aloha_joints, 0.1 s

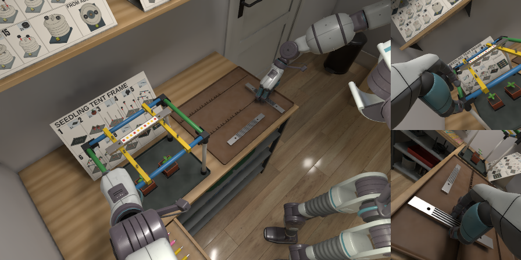R joints 108 122 -132 112 120 -35 -84, 235 -595 25, 5 -2 -100, 72 69 2, 19, tips 22 38 153, 34 78 154, 10 78 154. L joints 129 47 -121 107 91 -20 14, 734 77 370, 18 -22 -96, -64 71 -28, 36, tips 21 -30 153, 33 -86 155, 9 -86 154. Torso joints 534. Base. Camera 532 304 1003, 4 -57 -82, -100 -6 -1
[2.249, 0.829, -2.120, 1.872, 1.591, -0.350, 0.243, 0.30, 0.021, -0.030, 0.153, 0.033, -0.086, 0.155, 0.009, -0.086, 0.154, 1.879, 2.128, -2.302, 1.954, 2.088, -0.611, -1.465, 0.16, 0.022, 0.038, 0.153, 0.034, 0.078, 0.154, 0.010, 0.078, 0.154, 0.534, 0.000, 0.000, 0.000]

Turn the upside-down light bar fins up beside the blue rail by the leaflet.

[2.278, 0.692, -2.115, 1.815, 1.583, -0.427, 0.363, 0.30, 0.021, -0.030, 0.153, 0.033, -0.086, 0.155, 0.009, -0.086, 0.154, 1.882, 2.128, -2.305, 1.952, 2.091, -0.613, -1.468, 0.04, 0.026, 0.075, 0.138, 0.031, 0.061, 0.148, 0.008, 0.061, 0.147, 0.534, 0.000, 0.000, 0.000]
